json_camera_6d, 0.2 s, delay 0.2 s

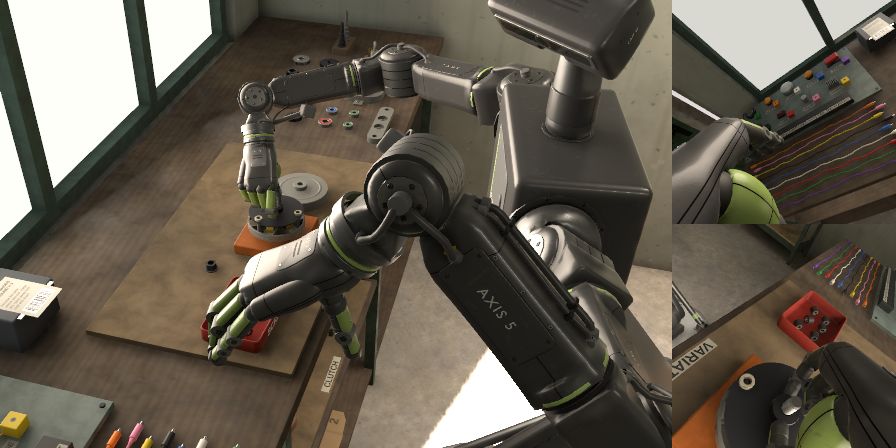R -118 -24 1534, 15 80 58, -7 59 -81, 13, tips 17 27 107, 17 65 108, 6 45 63, -10 42 56, -22 42 51. L -44 110 725, -1 80 59, 99 8 -9, 96, tips 15 12 123, 21 -106 124, 4 -106 125, -13 -107 122, -28 -104 102. Base. Camera 976, 1 -81 -59
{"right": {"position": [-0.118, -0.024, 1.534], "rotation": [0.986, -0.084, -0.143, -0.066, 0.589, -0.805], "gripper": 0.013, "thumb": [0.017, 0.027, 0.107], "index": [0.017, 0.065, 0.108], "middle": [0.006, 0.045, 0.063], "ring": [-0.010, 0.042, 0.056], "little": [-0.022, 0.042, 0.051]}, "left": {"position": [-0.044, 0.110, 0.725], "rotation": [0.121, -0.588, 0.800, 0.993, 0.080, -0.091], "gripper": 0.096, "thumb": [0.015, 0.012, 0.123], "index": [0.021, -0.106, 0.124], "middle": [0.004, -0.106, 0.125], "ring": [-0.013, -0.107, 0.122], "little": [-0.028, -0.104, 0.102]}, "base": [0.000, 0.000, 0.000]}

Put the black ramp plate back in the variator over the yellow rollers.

{"right": {"position": [-0.118, -0.017, 1.538], "rotation": [0.986, -0.087, -0.139, -0.062, 0.587, -0.807], "gripper": 0.000, "thumb": [0.017, 0.029, 0.106], "index": [0.018, 0.061, 0.107], "middle": [0.006, 0.045, 0.063], "ring": [-0.010, 0.042, 0.056], "little": [-0.021, 0.042, 0.051]}, "left": {"position": [-0.044, 0.110, 0.725], "rotation": [0.121, -0.589, 0.799, 0.993, 0.079, -0.091], "gripper": 0.096, "thumb": [0.015, 0.012, 0.123], "index": [0.021, -0.106, 0.124], "middle": [0.004, -0.106, 0.125], "ring": [-0.013, -0.107, 0.122], "little": [-0.028, -0.104, 0.102]}, "base": [0.000, 0.000, 0.000]}
